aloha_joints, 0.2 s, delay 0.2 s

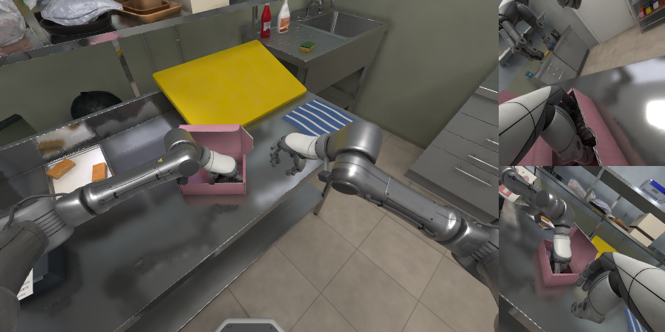R joints 29 45 -38 134 41 -66 25, 545 -96 1002, 15 18 -97, 66 71 23, 30, tips 15 28 134, 25 73 136, 7 73 136, -10 44 71. L joints 39 41 -51 110 63 -59 -31, 588 77 872, 22 0 -98, -2 100 -1, 39, tips 12 -12 134, 17 -88 136, 7 -47 74, -11 -44 66. Torso joints 782. Base. Head 0 49. Camera 132 0 1478, 66 0 -75, 0 -100 0
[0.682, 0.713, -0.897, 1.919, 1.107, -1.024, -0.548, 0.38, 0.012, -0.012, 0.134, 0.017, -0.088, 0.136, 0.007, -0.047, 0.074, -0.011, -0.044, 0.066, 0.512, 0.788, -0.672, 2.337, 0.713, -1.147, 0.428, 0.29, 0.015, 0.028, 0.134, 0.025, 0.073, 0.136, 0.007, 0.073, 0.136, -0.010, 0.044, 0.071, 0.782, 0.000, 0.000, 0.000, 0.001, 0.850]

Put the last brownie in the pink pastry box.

[0.686, 0.727, -0.890, 1.928, 1.120, -1.033, -0.546, 0.23, 0.011, -0.017, 0.134, 0.016, -0.085, 0.136, 0.007, -0.047, 0.074, -0.011, -0.044, 0.066, 0.514, 0.786, -0.672, 2.337, 0.713, -1.149, 0.429, 0.29, 0.014, 0.028, 0.134, 0.025, 0.073, 0.136, 0.007, 0.073, 0.136, -0.010, 0.044, 0.071, 0.782, 0.000, 0.000, 0.000, 0.004, 0.850]
